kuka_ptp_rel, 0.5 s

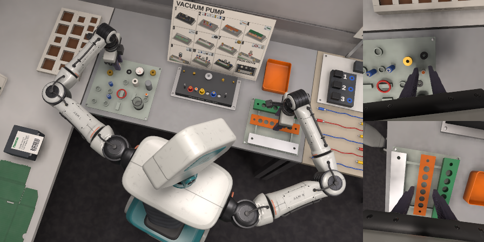R joints 89 47 -80 96 91 -99 126, 484 -246 907, 0 0 -100, 97 23 0, 55. L joints 91 79 -87 90 90 -94 -60, 425 502 881, 0 0 -100, 95 32 0, 29. Torso joints 294. Base. Camera -69 -76 2267, 26 14 -96, 45 -89 -1

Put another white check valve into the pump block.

L: PTP_REL {A1 -0.04, A2 -0.14, A3 -0.03, A4 -0.03, A5 -0.02, A6 -0.01, A7 0.12}
L: GRIP(0.5)
